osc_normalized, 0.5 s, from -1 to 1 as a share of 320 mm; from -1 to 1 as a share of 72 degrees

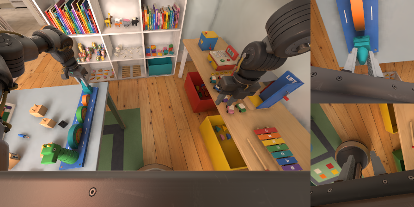R 402 -282 232, 0 0 -100, -7 -100 0, 36. L 646 447 93, -1 0 -100, 22 98 -1, 24. Base. Head 0 55. Camera 123 0 623, 57 0 -82, 0 -100 0

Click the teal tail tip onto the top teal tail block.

[0.000, 0.000, 0.000, 0.000, 0.000, 0.000, 0.34, 0.001, 0.000, 0.011, 0.000, 0.000, 0.000, 0.30, 0.000, 0.000, 0.000, 0.000, 0.000]
